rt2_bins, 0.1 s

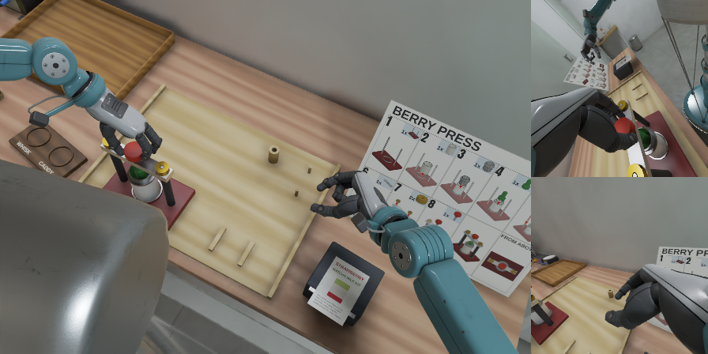R 468 -101 225, -15 73 -67, 98 19 0, 15, tips 15 25 125, 15 68 126, 7 44 74. L 392 262 190, 0 -1 -100, -27 96 -1, 33, tips 22 -23 125, 21 -71 126, 4 -70 125. Camera 50 -179 960, 47 21 -86, 49 -87 5

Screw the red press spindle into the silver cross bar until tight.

0 128 128 128 128 128 128 214 128 128 128 128 128 128 128 128 128 128 128 128 128 128 128 159 128 129 128 128 126 128 128 127 128
